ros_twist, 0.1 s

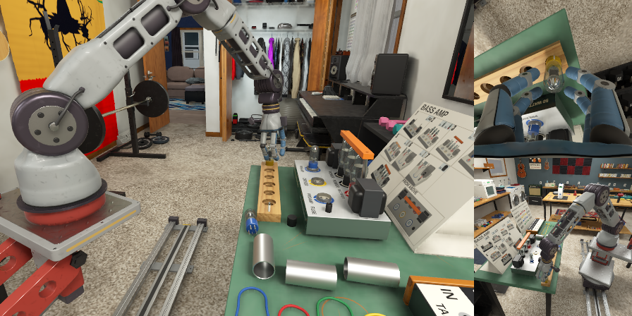R 870 -283 67, 0 -14 -99, 100 0 0, 40, tips 18 -28 147, 18 28 147, -18 27 147, -18 -27 147. Camera -29 -609 391, 83 44 -34, 47 -88 1

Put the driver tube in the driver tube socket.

twist: {linear: {x: -0.004, y: 0.007, z: 0.011}, angular: {x: -0.66, y: 0.05, z: -0.25}}
gripper: {position: 0.040}
thumb: {thumb_x: 0.000, thumb_y: 0.000, thumb_z: 0.000}
index: {index_x: 0.000, index_y: 0.000, index_z: 0.000}
middle: {middle_x: 0.000, middle_y: 0.000, middle_z: 0.000}
ring: {ring_x: 0.000, ring_y: 0.000, ring_z: 0.000}
